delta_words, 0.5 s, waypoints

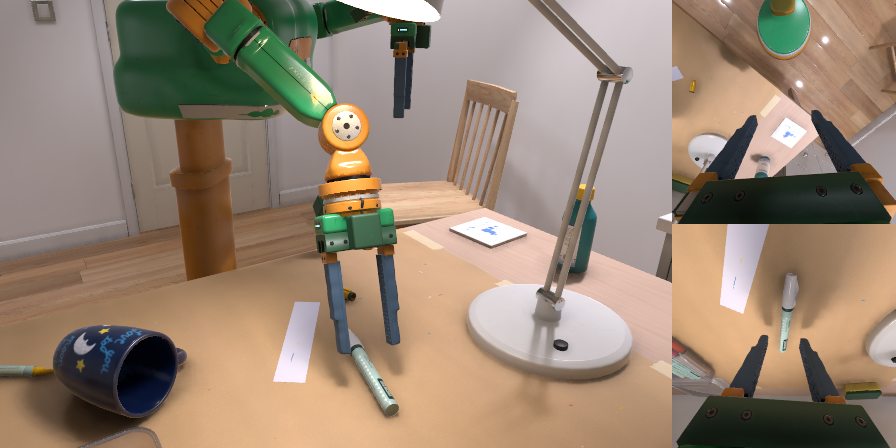R 34 330 486, 12 92 -38, 95 1 31, 46. L 116 154 931, 0 100 0, 25 0 97, 80. Camera 381, 0 37 93, 100 0 0

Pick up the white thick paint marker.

R right 3 down 36 near 1 tipaway 0 close 14 L right 0
